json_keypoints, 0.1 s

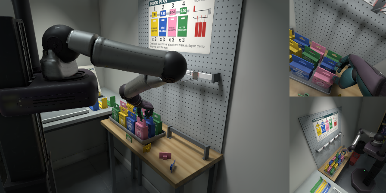R 429 258 160, 5 22 -97, 97 22 10, 16, tips 15 31 124, 24 62 125, 6 62 125, -10 40 66, -21 39 59. Base. Camera 84 -668 606, 34 89 -31, 93 -35 0
{"arm": {"points": [422.8, 231.5, 277.1, 411.5, 254.2, 158.4, 446.4, 262.3, 162.1], "thumb": [15.2, 31.1, 124.2], "index": [23.9, 61.8, 125.1], "middle": [6.1, 62.5, 125.3], "ring": [-9.8, 40.3, 66.1], "little": [-21.2, 39.1, 59.5]}, "base": [0.0, 0.0, 0.000]}

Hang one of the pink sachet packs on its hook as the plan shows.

{"arm": {"points": [423.8, 232.1, 271.4, 412.2, 254.7, 152.7, 447.5, 262.9, 156.4], "thumb": [15.3, 30.5, 123.9], "middle": [6.1, 62.4, 125.3], "ring": [-9.8, 40.5, 66.1], "little": [-21.0, 39.0, 59.4]}, "base": [-0.1, 0.1, 0.000]}
